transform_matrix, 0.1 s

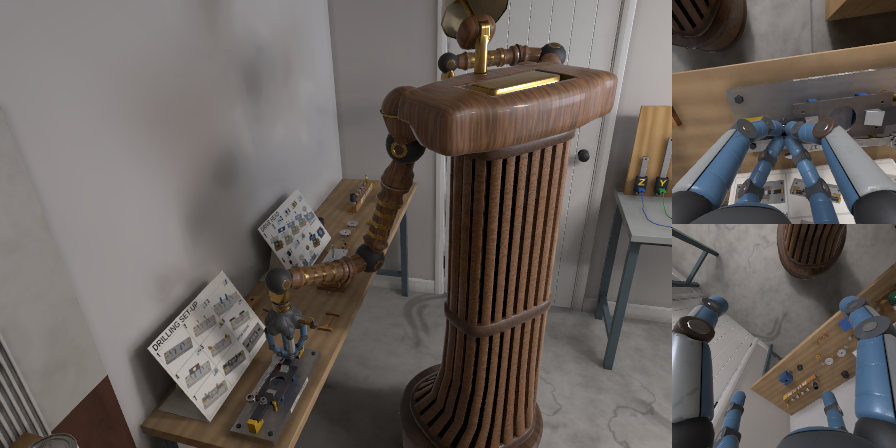R 497 -231 531, 0 0 -100, 71 71 0, 195, tips 0 -110 179, 109 0 179, 0 109 179, -109 0 179. L 42 732 88, -1 1 -100, -99 12 1, 10, tips 0 16 179, 16 0 179, -2 -14 178, -14 1 178. Base. Camera -1193 1049 1195, 82 -35 -46, -43 -90 -8
right matrix: -0.707 0.707 -0.003 0.497 0.707 0.707 -0.003 -0.231 0.000 -0.004 -1.000 0.531; gripper: 0.195; thumb: 0.000 -0.110 0.179; index: 0.109 0.000 0.179; middle: 0.000 0.109 0.179; ring: -0.109 0.000 0.179
left matrix: -0.121 -0.993 -0.005 0.042 -0.993 0.121 0.010 0.732 -0.009 0.006 -1.000 0.088; gripper: 0.010; thumb: 0.000 0.016 0.179; index: 0.016 0.000 0.179; middle: -0.002 -0.014 0.178; ring: -0.014 0.001 0.178
base: 0.000 0.000 0.000

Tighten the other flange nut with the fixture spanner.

right matrix: -0.707 0.707 -0.003 0.497 0.707 0.707 -0.004 -0.231 -0.001 -0.005 -1.000 0.531
left matrix: -0.173 -0.985 0.000 0.041 -0.985 0.173 0.000 0.730 0.000 0.000 -1.000 0.083; gripper: 0.014; index: 0.017 0.000 0.179; middle: 0.001 -0.018 0.180; ring: -0.019 -0.001 0.180
